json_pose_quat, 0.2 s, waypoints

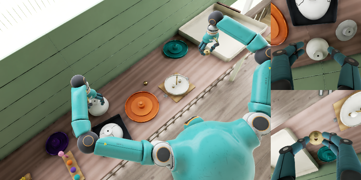R 536 -241 1188, 1 0 -100, 0 100 0, 33, tips 0 -25 145, 12 25 147, -12 24 146. L 428 512 1146, -1 0 -100, -8 100 0, 64, tips 0 41 145, 12 -40 147, -12 -40 146. Base. Camera -166 259 2051, 56 0 -83, -24 -96 -16
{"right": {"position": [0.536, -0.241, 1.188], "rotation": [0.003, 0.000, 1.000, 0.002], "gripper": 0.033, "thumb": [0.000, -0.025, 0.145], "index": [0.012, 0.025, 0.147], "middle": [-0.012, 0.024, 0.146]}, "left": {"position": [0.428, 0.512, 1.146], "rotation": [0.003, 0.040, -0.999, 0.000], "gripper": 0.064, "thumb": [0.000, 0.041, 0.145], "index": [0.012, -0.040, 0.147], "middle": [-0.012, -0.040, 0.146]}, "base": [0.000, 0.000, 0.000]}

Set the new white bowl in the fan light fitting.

{"right": {"position": [0.537, -0.241, 1.188], "gripper": 0.018, "thumb": [0.000, -0.015, 0.143], "index": [0.012, 0.015, 0.144], "middle": [-0.012, 0.016, 0.145]}, "left": {"position": [0.477, 0.521, 1.142], "rotation": [0.000, 0.040, -0.999, -0.003]}}
